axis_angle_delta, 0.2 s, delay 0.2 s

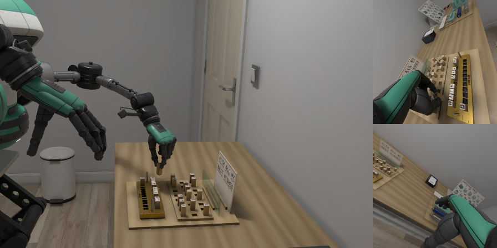R 338 -480 339, 0 0 -100, 100 0 0, 96, tips 15 -12 123, 21 106 124, 4 106 125, -13 107 122, -28 104 102. L 535 69 104, 1 -1 -100, -66 75 -1, 2, tips 15 -34 124, 16 -58 125, 7 -45 63, -10 -42 56, -22 -42 51. Base. Camera 470 -1180 579, 11 96 -26, 99 -11 4

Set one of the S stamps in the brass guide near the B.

right position: 0.0 0.0 0.0
left position: -2.8 -1.5 -0.1; rotation: -0.02 0.00 -1.00 17.2; gripper: 0.0; thumb: 0.1 -1.0 -0.3; index: 0.1 0.9 -0.3; middle: 0.0 0.0 0.0; ring: 0.0 0.0 0.0; little: 0.1 0.0 0.0
base: 0.0 0.0 0.0
